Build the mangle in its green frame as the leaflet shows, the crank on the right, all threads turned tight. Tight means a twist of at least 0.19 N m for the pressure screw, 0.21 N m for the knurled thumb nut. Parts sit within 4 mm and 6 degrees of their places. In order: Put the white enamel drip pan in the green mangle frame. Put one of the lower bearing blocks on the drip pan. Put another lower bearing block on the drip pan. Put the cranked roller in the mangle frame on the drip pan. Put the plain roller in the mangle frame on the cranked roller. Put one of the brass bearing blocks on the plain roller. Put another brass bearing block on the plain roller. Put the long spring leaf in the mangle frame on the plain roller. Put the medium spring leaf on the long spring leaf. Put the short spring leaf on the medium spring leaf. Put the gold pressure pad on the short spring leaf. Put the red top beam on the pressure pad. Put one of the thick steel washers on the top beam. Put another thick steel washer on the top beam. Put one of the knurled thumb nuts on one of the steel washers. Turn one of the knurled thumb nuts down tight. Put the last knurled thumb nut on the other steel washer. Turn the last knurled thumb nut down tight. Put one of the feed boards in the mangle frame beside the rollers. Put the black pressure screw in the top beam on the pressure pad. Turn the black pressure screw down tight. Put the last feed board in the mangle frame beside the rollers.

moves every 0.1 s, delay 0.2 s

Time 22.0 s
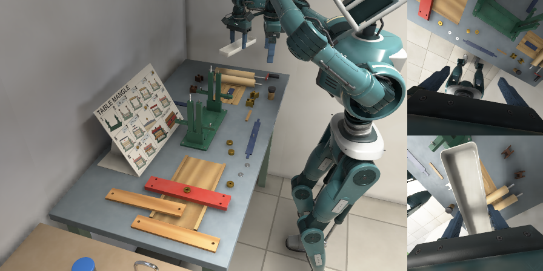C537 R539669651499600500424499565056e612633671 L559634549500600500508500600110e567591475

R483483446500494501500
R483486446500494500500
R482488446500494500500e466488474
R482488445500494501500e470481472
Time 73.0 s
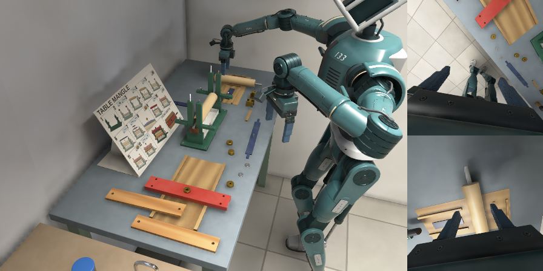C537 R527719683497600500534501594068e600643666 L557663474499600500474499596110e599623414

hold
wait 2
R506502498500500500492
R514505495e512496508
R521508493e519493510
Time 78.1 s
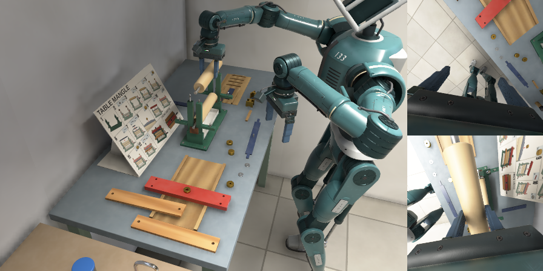C537 R504661559497600501406497533044e563618607 L557663474499600500474499596110e599623414

hold
hold
hold
R500499501
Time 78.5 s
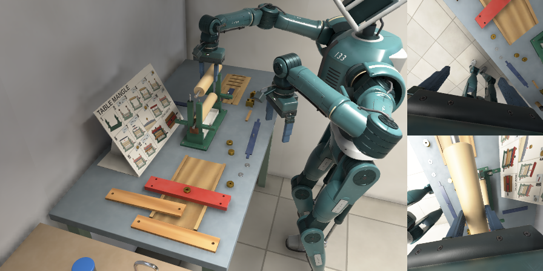C537 R504664559497600500406497533044e563619607 L557663474499600500474499596110e599623414

hold
hold
R499501508
R498505517
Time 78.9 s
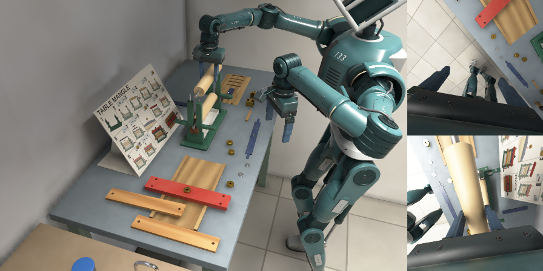C537 R504664559497600500406497533044e563619607 L557663474499600500474499596110e599623414

R496508526
R495510531
R495513531
R496515527
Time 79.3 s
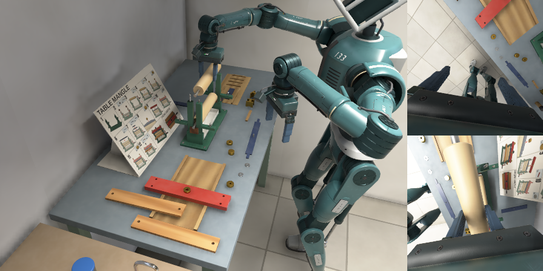C537 R503666566497600500406497533044e563620612 L557663474499600500474499596110e599623414

R497517517
R499517507
R500518501
R500517500
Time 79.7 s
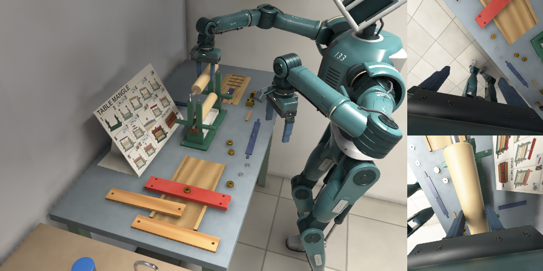C537 R501673577497600500406497533044e564624620 L557663474499600500474499596110e599623414

R501513500
R501507500
R500503500
R500503500
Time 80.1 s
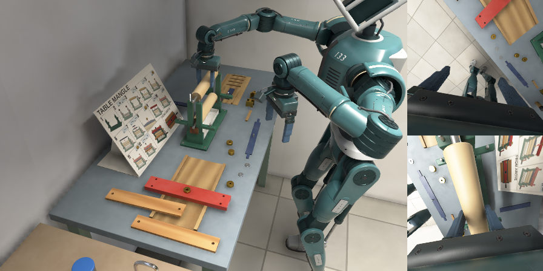C537 R501680578497600500406497533044e564628621 L556663474499600500474499596110e599623414

R500503500
R501502500
hold
hold
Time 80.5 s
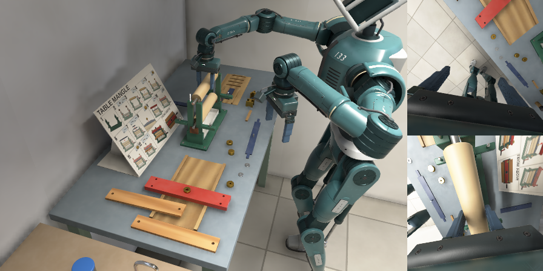C537 R501683578497600500406497533044e564629621 L557663474499600500474499596110e599623414

hold
R500506500
R500515500
R500524500
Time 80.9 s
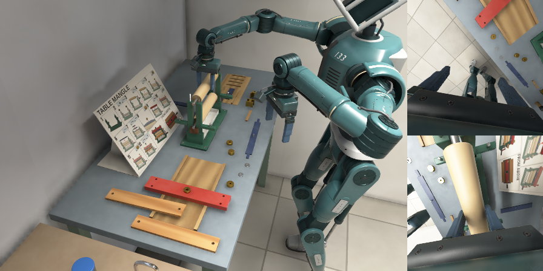C537 R501683578497600500406497533044e564629621 L557663474499600500474499596110e599623414

R500527500
R500525499
R500518499
R500511499
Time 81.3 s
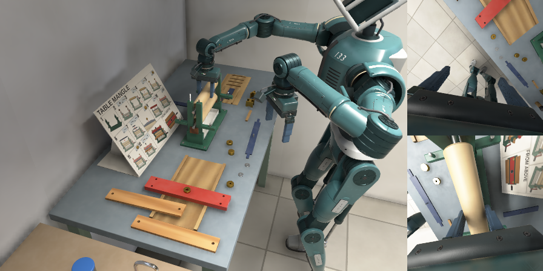C537 R501694578497600500406497533044e564634621 L557663474499600500474500596110e599623414

R500506500
R500503500
R500503500
R501502500
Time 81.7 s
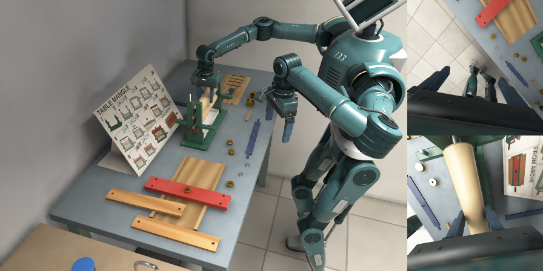C537 R500699578497600500406497533044e563637621 L557663474499600500474499596110e599623414

R501501500
hold
R500500500
hold
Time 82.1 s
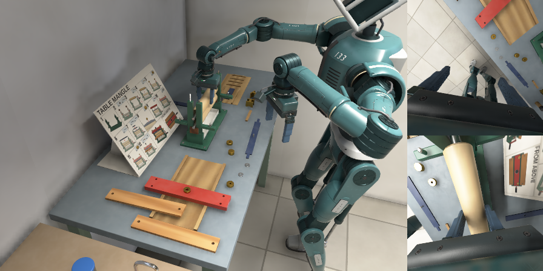C537 R500700578497600500406497533044e563638621 L557663474499600500474499596110e599623414

hold
R500501500500500500513
hold
hold
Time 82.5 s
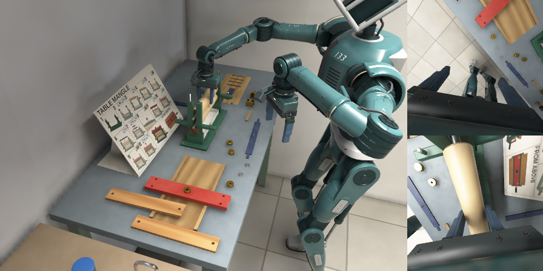C537 R500700578497600500406497533044e563638621 L557663474499600500474499596110e599623414

hold
R501499500
R501494500
R500486500
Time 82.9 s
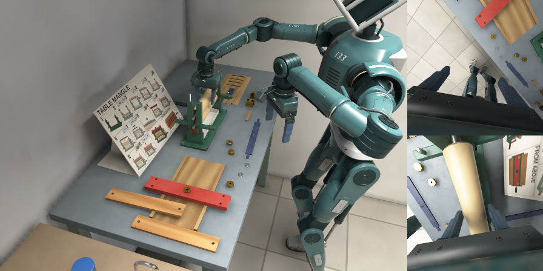C537 R500700578497600500406497533057e563638621 L557663474499600500474499596110e599623414

R500475500
R500466501
R501458502
R504455504500499500503e505474505
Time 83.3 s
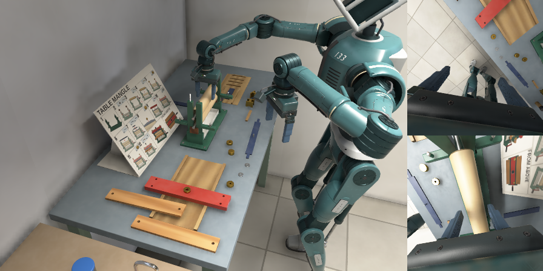C537 R501693578497600500406497533057e564635621 L557663474499600500474499596110e599623414

R513463511500493500500
R523477519500485500500
R532492527500478499500
R537505531500472499500
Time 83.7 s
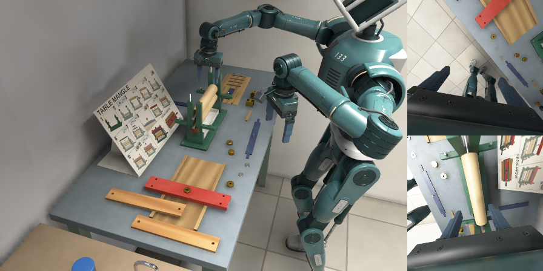C537 R505676581497600500404497526060e566625625 L557663474499600500474499596110e599624414

R538512532500470499500
R537517531500470499500
R536526530500472499500
R535534529500474499500
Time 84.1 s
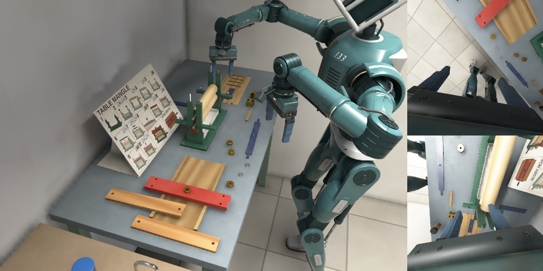C537 R520678594497600500401497486060e576625643 L557663474499600500474499596110e599624414

R533539527500473499500
R531542526500472499500
R531539526500472499500
R532536527500473499500
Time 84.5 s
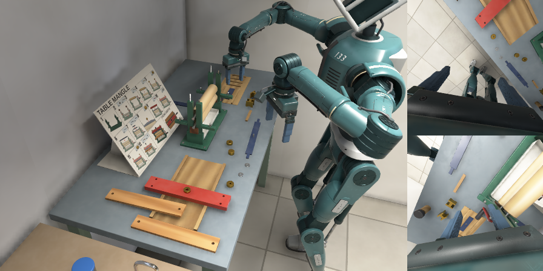C537 R535693606497600499415497447060e589632658 L557663474499600500474499596110e599624414

R534534528500472500500e534508520
R535533528500472500500
R529532523500477500500
R519531516500484500500
